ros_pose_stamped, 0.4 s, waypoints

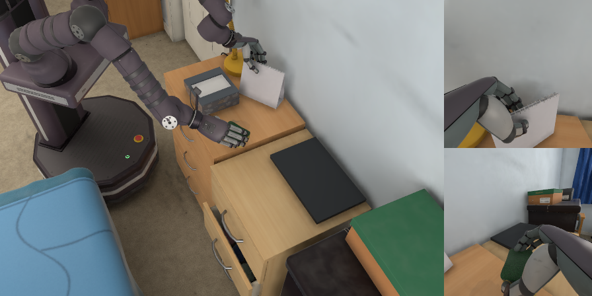R 781 -138 70, 44 54 -71, 88 -42 23, 67, tips 16 2 139, 21 80 140, 4 87 141, -13 93 136, -27 80 121. L 783 132 133, 54 -21 -82, -37 -93 -1, 15, tips 15 -27 139, 21 -56 140, 4 -56 141, -12 -55 136, -28 -54 121. Camera 1047 -1048 1169, -20 59 -78, 94 33 0
right_pose: {position: {x: 0.7807, y: -0.1384, z: 0.0701}, orientation: {x: -0.759, y: -0.528, z: -0.365, w: 0.104}}
right_gripper: {position: 0.0668}
right_thumb: {thumb_x: 0.0157, thumb_y: 0.0017, thumb_z: 0.1395}
right_index: {index_x: 0.0211, index_y: 0.0801, index_z: 0.1402}
right_middle: {middle_x: 0.0043, middle_y: 0.0868, middle_z: 0.1410}
right_ring: {ring_x: -0.0127, ring_y: 0.0932, ring_z: 0.1362}
right_little: {little_x: -0.0272, little_y: 0.0805, little_z: 0.1208}
left_pose: {position: {x: 0.7828, y: 0.1322, z: 0.1335}, orientation: {x: 0.936, y: -0.181, z: 0.297, w: 0.054}}
left_gripper: {position: 0.0147}
left_thumb: {thumb_x: 0.0152, thumb_y: -0.0268, thumb_z: 0.1392}
left_index: {index_x: 0.0212, index_y: -0.0564, index_z: 0.1403}
left_middle: {middle_x: 0.0041, middle_y: -0.0565, middle_z: 0.1407}
left_ring: {ring_x: -0.0120, ring_y: -0.0549, ring_z: 0.1365}
left_little: {little_x: -0.0275, little_y: -0.0536, little_z: 0.1209}

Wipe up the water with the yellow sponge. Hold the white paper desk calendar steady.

right_pose: {position: {x: 0.7962, y: -0.1571, z: 0.0748}, orientation: {x: -0.760, y: -0.526, z: -0.367, w: 0.104}}
right_gripper: {position: 0.0522}
right_thumb: {thumb_x: 0.0150, thumb_y: 0.0056, thumb_z: 0.1395}
right_index: {index_x: 0.0211, index_y: 0.0804, index_z: 0.1402}
right_middle: {middle_x: 0.0045, middle_y: 0.0829, middle_z: 0.1405}
right_ring: {ring_x: -0.0129, ring_y: 0.0913, ring_z: 0.1362}
right_little: {little_x: -0.0272, little_y: 0.0812, little_z: 0.1208}
left_pose: {position: {x: 0.7822, y: 0.1315, z: 0.1332}, orientation: {x: 0.936, y: -0.181, z: 0.297, w: 0.054}}
left_gripper: {position: 0.0009}
left_thumb: {thumb_x: 0.0153, thumb_y: -0.0322, thumb_z: 0.1387}
left_index: {index_x: 0.0210, index_y: -0.0547, index_z: 0.1405}
left_middle: {middle_x: 0.0041, middle_y: -0.0543, middle_z: 0.1396}
left_ring: {ring_x: -0.0119, ring_y: -0.0540, ring_z: 0.1362}
left_little: {little_x: -0.0275, little_y: -0.0535, little_z: 0.1209}
